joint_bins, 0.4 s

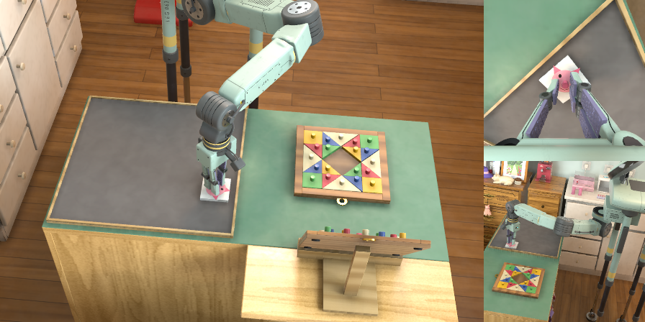R joints -56 107 94 93 73 85 -85, 759 87 781, 0 0 -100, 77 -64 0, 19. Torso joints 524. Base. Camera 1782 208 2022, -66 -4 -75, -9 100 3

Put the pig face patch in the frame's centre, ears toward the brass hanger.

128 127 129 128 129 127 128 0 128 128 128 128
